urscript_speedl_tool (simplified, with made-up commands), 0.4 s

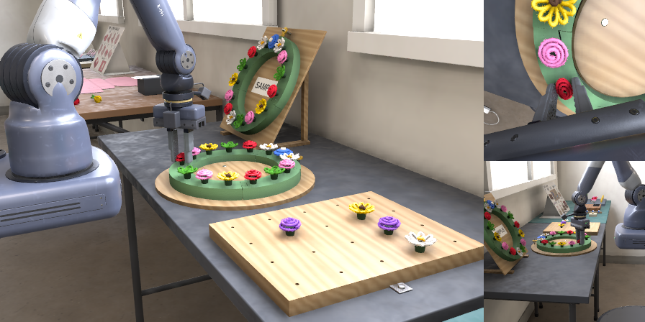R -147 343 1185, 0 100 0, 92 0 -39, 25. Base. Camera 396, -1 29 96, 100 2 0

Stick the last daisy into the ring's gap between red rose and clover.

speedl(in_tool([0.000, 0.000, 0.000, 0.00, 0.00, 0.00]), a=5)
rq_move(126)
set_base([0.000, 0.000, 0.000])
